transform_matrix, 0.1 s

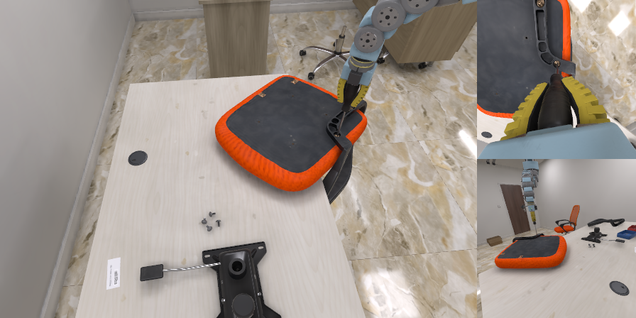R 787 -67 243, 0 -1 -100, -100 8 0, 17. Base. Camera 771 720 854, 28 -56 -78, -90 -44 -2
matrix: -0.079 -0.997 -0.004 0.787 -0.997 0.079 -0.005 -0.067 0.006 0.004 -1.000 0.243; gripper: 0.017
base: 0.000 0.000 0.000

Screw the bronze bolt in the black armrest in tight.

matrix: -0.232 -0.973 -0.003 0.785 -0.973 0.232 -0.003 -0.066 0.003 0.002 -1.000 0.242; gripper: 0.004
